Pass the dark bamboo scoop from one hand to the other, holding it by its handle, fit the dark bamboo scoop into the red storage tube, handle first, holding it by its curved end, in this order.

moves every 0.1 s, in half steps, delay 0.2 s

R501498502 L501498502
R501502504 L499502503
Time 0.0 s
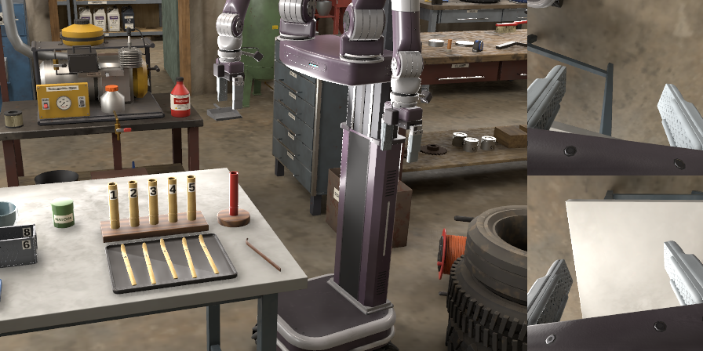C521 R480634739500600501547500412094e503524779 L591643655500600499546499411094e586523687

R501514504e500516500 L501512504e500516500
R501530504e500532500 L501528504e501532502
R501542502e502544499 L502542503e502544499
R501552502e499550496 L501552502e503552493
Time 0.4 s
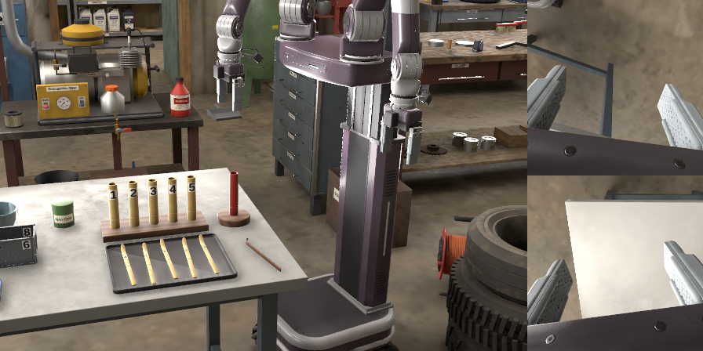C521 R480637740500600501547500412094e503527778 L591646656500600500546500411094e586526687

R501552502e499550496 L501552502e501552494
R499548503e499546498 L501546502e501548497
R499540503e500542500 L499540503e500544500
R501538504e501542502 L501538504e500542500
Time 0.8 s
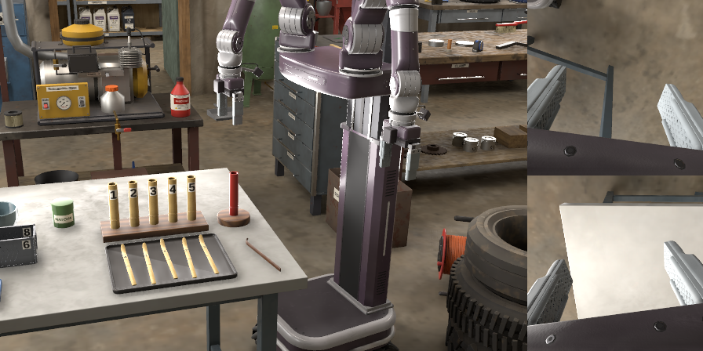C521 R480648739500600501547501412094e502537778 L591657655500600500546500411094e586537686

R502540503e503542501 L499540503e500544500
R501544502e502544499 L501542502e502546499
R501542502e500544500 L501542502e500544500
R501538502e501542502 L501538502e501542502
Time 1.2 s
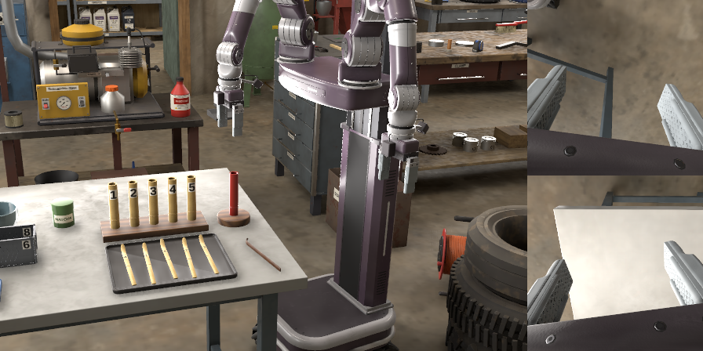C521 R480656740500600501547500412094e502544778 L591665656500600500546500411094e586544686

R499530503e503536505 L499530503e499536506
R501518504e502524503 L501516504e499522506
hold
hold
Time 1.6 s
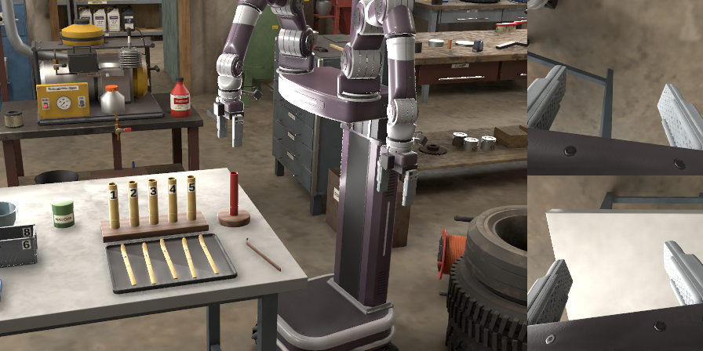C521 R480664739500600501547500412094e503553778 L591672655500600499546499411094e586552687

R501500502 L501500502
hold
hold
L486498493499508498491
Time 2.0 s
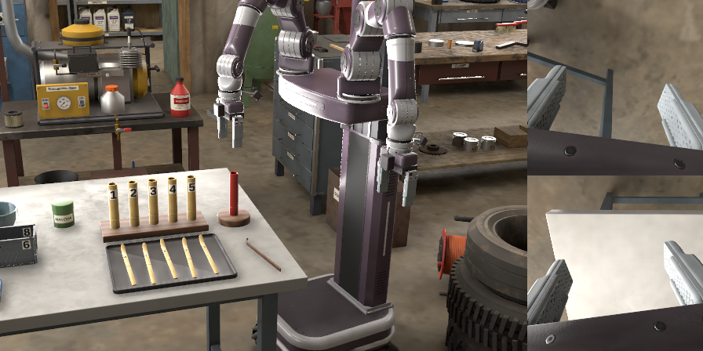C521 R480664740500600501547500412094e503554779 L591673655500600500546500411094e586553687

L467496484498516497481
L450494473496526493500
L439492467493532493491
L433492461493536493500
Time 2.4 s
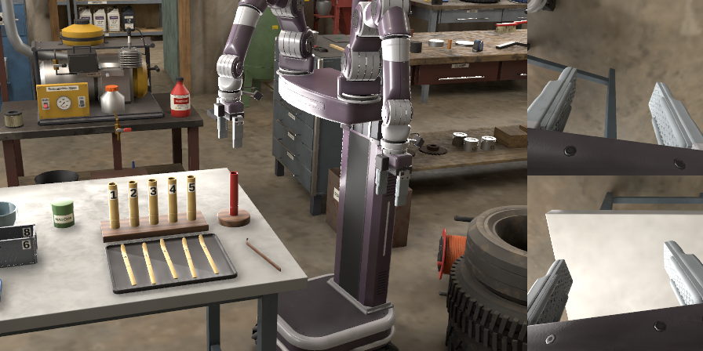C521 R480664740500600501547500412094e503554779 L587672653502600499540498408075e583553686

L431492462494536495500
L433492461494536495500
L433492461494536492500
L431492462494534492500
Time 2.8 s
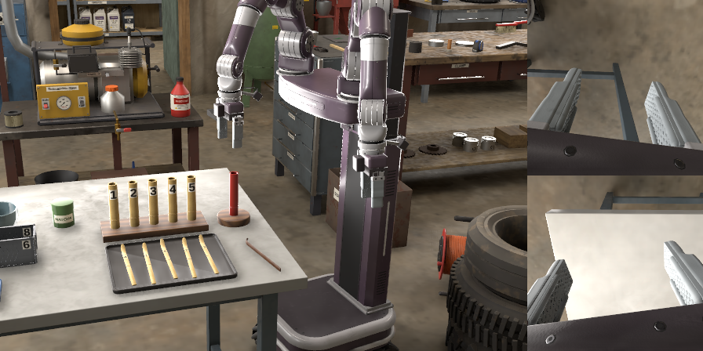C521 R480664740500600501547500412094e503554779 L571671644507599493511492401066e571555685

L431492462493534493500
L432492464494536495500
L433492461494536495500
L433492461493536493500
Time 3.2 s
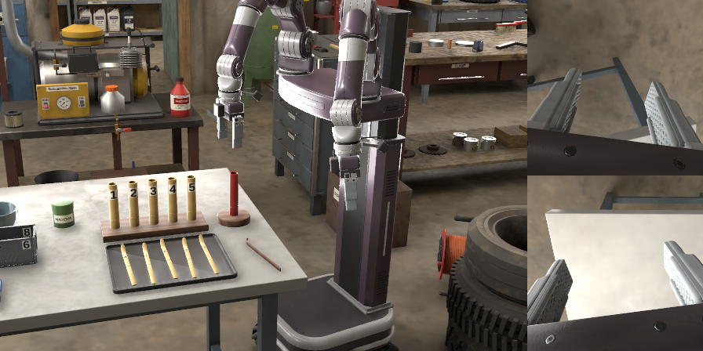C521 R480664740500600501547500412094e503554779 L558670636510599487489489401066e563557684

L431492462493536493500
L431490462494536495500
L431492462494534495500
L430492461493534493500
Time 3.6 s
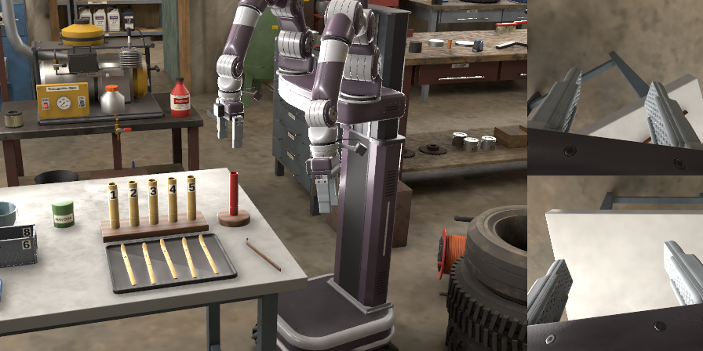C521 R480664740500600501547500412094e503554779 L543668628512597481463486408066e554560683

L430492461493536493500
L431492462493536493500
L431490462493536493500
L431490462494536495500
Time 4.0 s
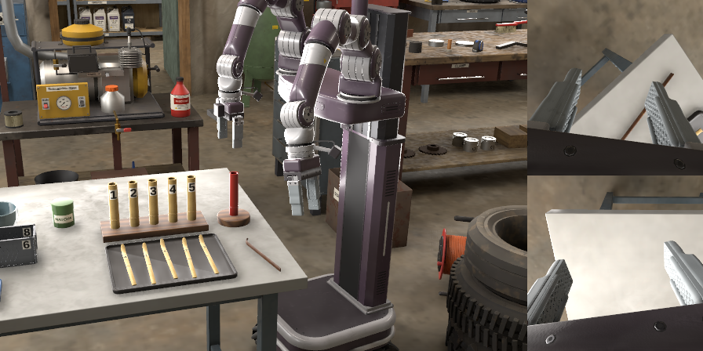C521 R480664740500600501547500412094e503554779 L528667619511596474440486421066e546566682

L431492462494534495500
L439492467494530495500
L449492472494526495500
L462494480495520496500
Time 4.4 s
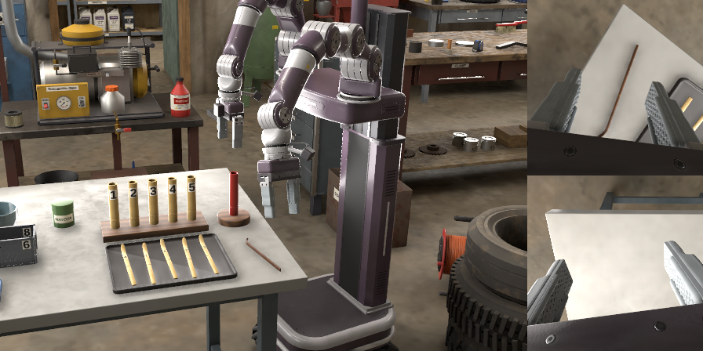C521 R480664740500600501547500412094e503554779 L514666611509594468422487439066e539574680

L475496488496514498500
L489496495
hold
hold
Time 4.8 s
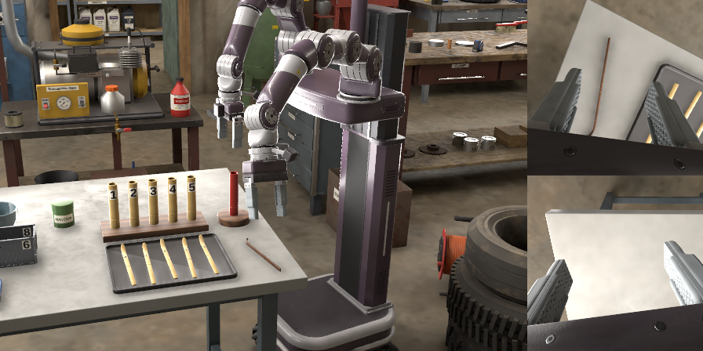C521 R480664740500600501547500412094e503554779 L506665606507593465414488450066e535580680

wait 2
L501496504
hold
L502496503
L502496503
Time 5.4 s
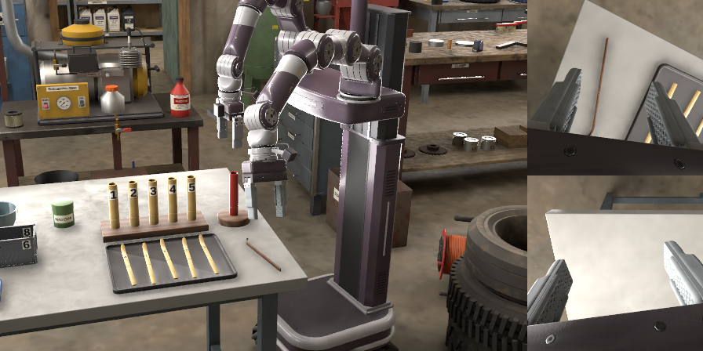C521 R480664740500600501547500412094e503554779 L506665606507593464414488450066e536580680

hold
hold
L504520499500500500479
L508544497500500500460
L510570493
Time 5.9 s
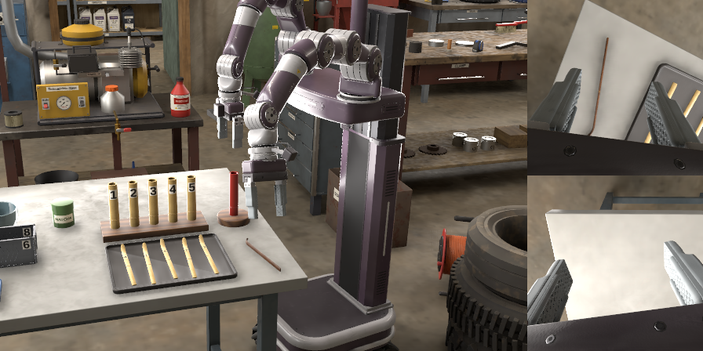C521 R480664740500600501547500412094e503554779 L506665606507593464414488450066e536580680

L510580490
L510578493
L507566496
L502548499
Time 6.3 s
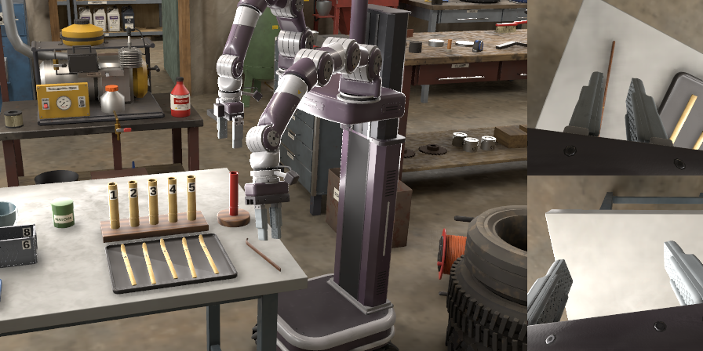C521 R480664739500600501547500412094e503554779 L508680604508593465414488450026e536591677

L501534502
L501520502
L501512502
hold
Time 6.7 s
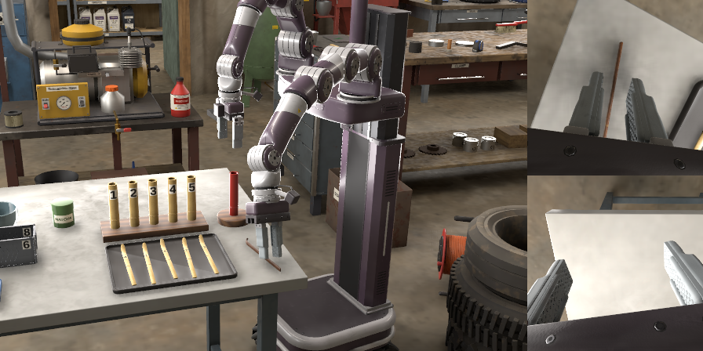C521 R480664740500600501547500412094e503554779 L509690604508593465414488450026e536602676

hold
hold
L502498503500500500474
hold
hold
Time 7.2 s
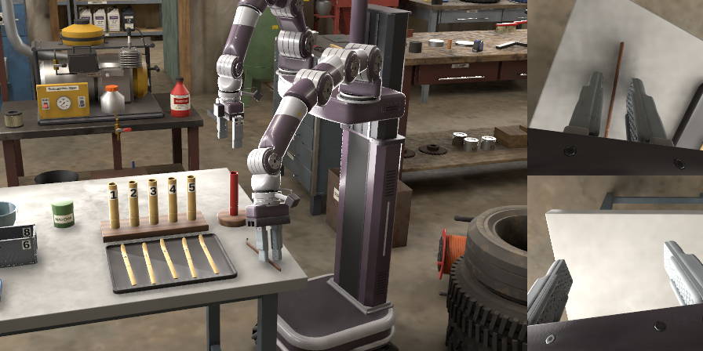C521 R480664740500600501547500412094e503554779 L509692604507593465414488450026e536604676

hold
hold
hold
R499478491494496502500 L501478504
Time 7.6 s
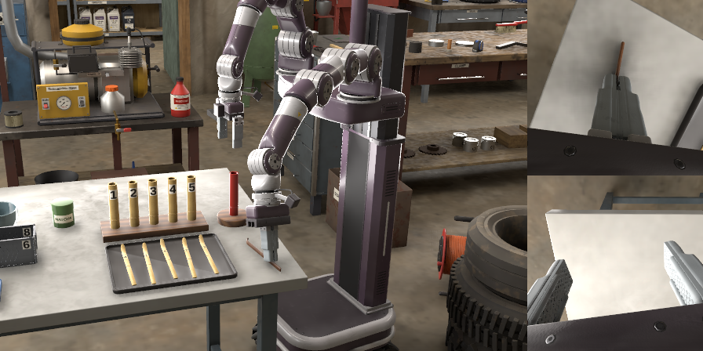C521 R480664740500600501547500412094e503554779 L509692604507593465414488450002e536604676

R497454478487490502489 L499454506501500502500
R496428462481486503500 L497424514507494510500
R496414455479484505486 L495402525515488519500
R494404448477484506500 L490390536520486525500
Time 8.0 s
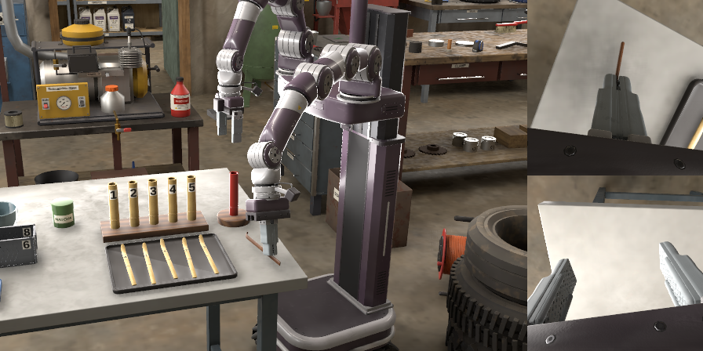C521 R479658736500600495551496414083e504551780 L508686604506594465414487450002e536600676

R494406448476484504489 L487394548524486528500
R493406447476484504500 L482400556525484529500
R493406447478484503489 L479404562525484529500
R493404447478484503500 L478412571525484529500
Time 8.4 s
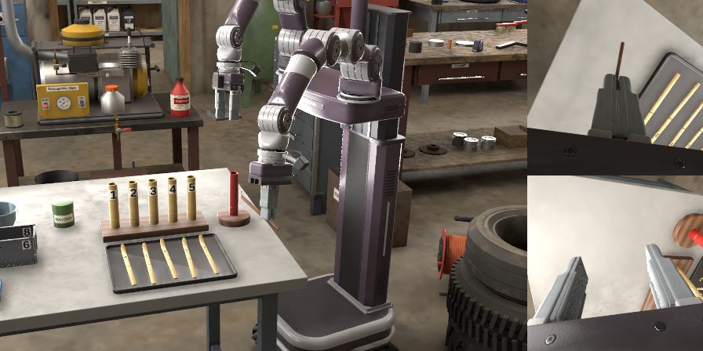C521 R478639725498598478561484422060e508543786 L506665611492597477423479440002e540579678

R495406446478484503500 L477416576526486531500
R496408445477484506500 L476422582524486532500
R495408443476482504500 L474426586523484530500
R496408440475482505500 L473432588525484529500
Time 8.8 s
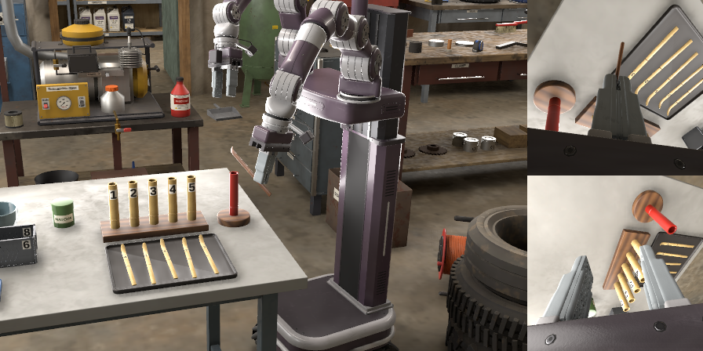C521 R476620713499593463570475433049e510539789 L501647625473596491435475428002e545561684

R496410440475482505500 L471436590525486529500
R497414439472480505500 L472440587525486529500
R499420438470480506500 L472444587523486530500
R500434440470480506500 L474448586523486530500
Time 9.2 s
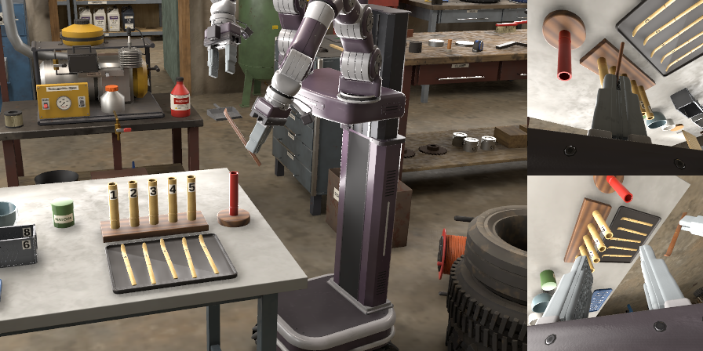C521 R475601700501585448579467448049e509538789 L496634643454589501449475418002e550548693

R502450446470480506500 L476452582523486530500
R501470456472482505500 L478460571521488527500
R502486467476484504500 L482468558518490524500
R503496479482488502500 L488476542514492517500
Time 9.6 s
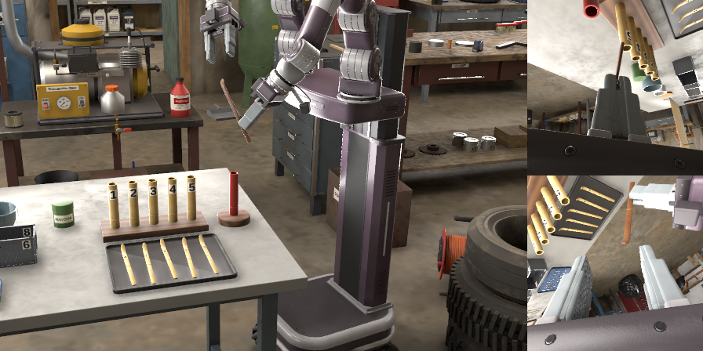C521 R476589687507573432586462468049e507540786 L490624660437577507464479409002e554539703

R503502486487492502500 L492482527511494512500
L496490515
hold
hold
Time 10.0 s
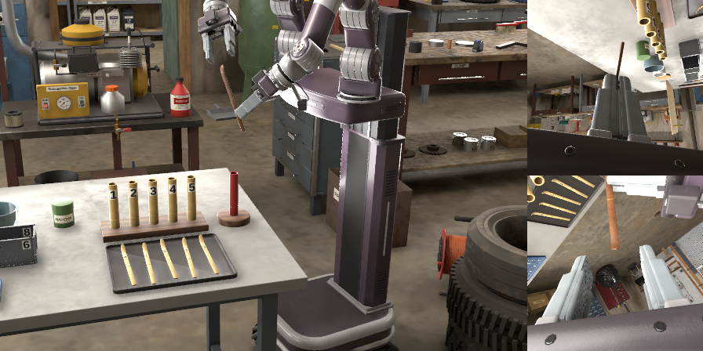C521 R476588682511565425589460479049e505542785 L488620667428569510471484406002e556537707

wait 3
R504496507 L501498504
hold
L501498504
hold
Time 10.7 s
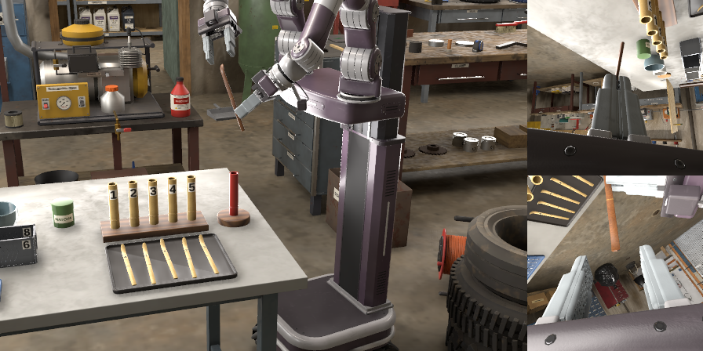C521 R476588683511565425589460479049e506542785 L488620667428569511471484406002e556537707

hold
R505518487
R509534470500500500484
R510540462
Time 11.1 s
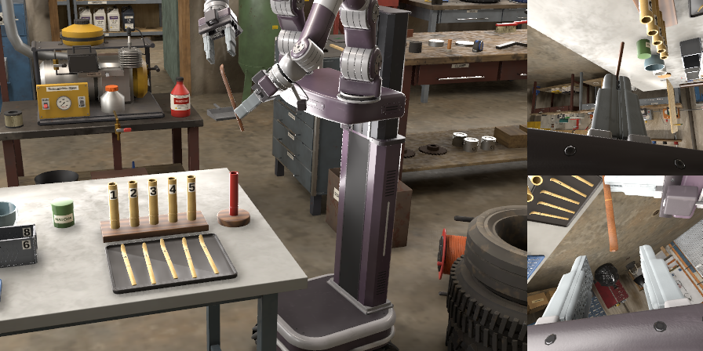C521 R476588682511565425589460479049e506542785 L488620667428569511471484406002e556537707

R508534466
R506524477
R504514488
hold
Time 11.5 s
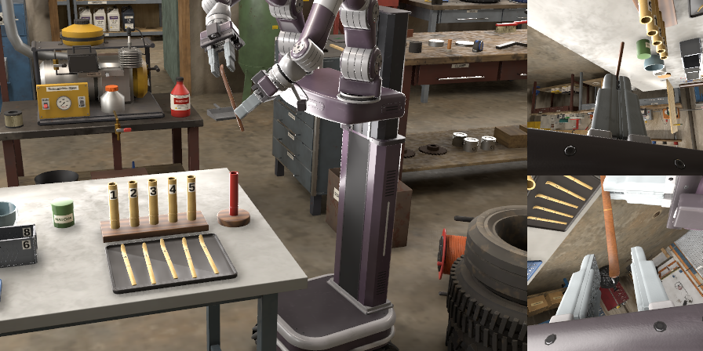C521 R478596674512565425589460479033e505547779 L488620667428569511471484406002e556537707

R501500502
hold
R501498502500500500466
hold
hold
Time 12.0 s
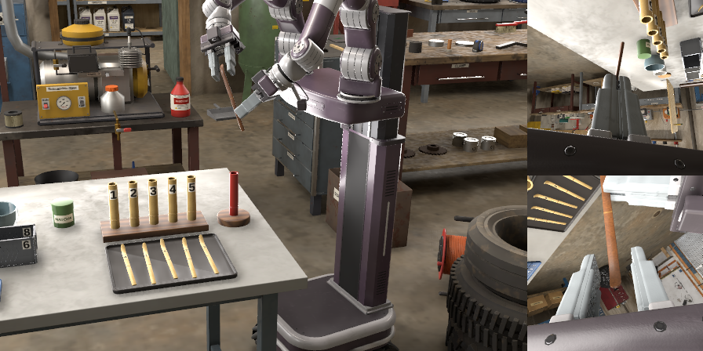C521 R478598673511565425589460479033e504549777 L488620667428569511471484406002e556537707

hold
hold
hold
L499498503500500500523
hold
